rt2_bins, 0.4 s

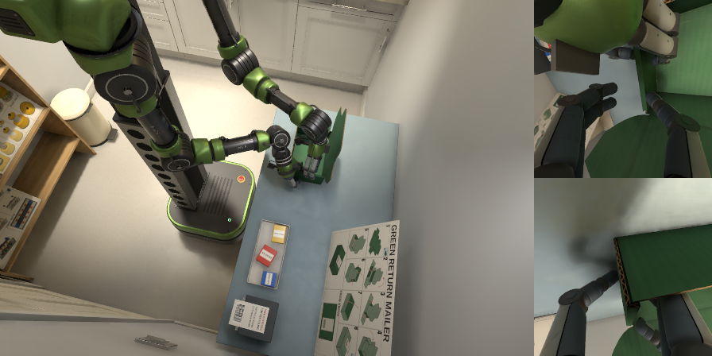R 492 -83 923, 45 15 -88, -6 99 14, 6, tips 0 -13 144, 12 10 145, -12 10 145. L 531 -95 1006, 2 -53 -85, 29 81 -50, 41, tips 0 42 149, 12 -16 146, -12 -16 146. Base. Camera 476 -634 2105, -8 40 -91, 97 22 1

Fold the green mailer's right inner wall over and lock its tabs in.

0 128 128 128 128 128 128 237 128 124 129 128 131 128 128 132 129 114 182 149 126 132 145 151 128 116 125 128 115 128 128 115 128 128 128 128
